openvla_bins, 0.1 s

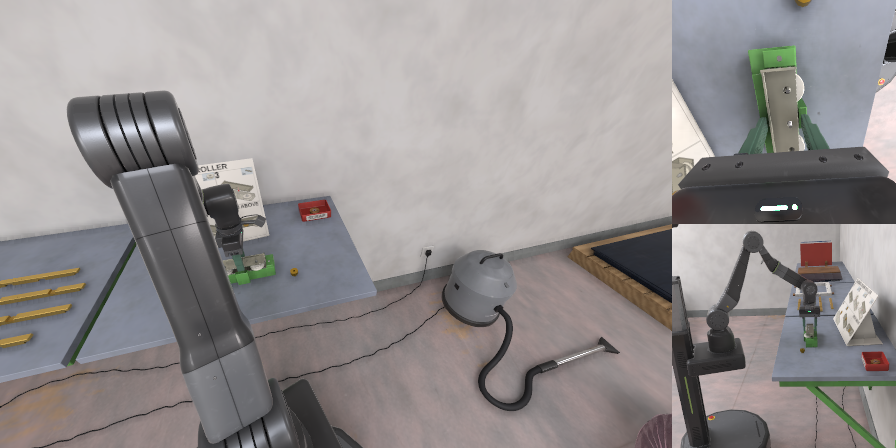R -300 116 795, 0 80 60, 26 58 -77, 50. Base. Camera 1503, 0 -80 -60

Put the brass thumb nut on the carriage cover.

128 124 125 128 128 128 127 128 128 128
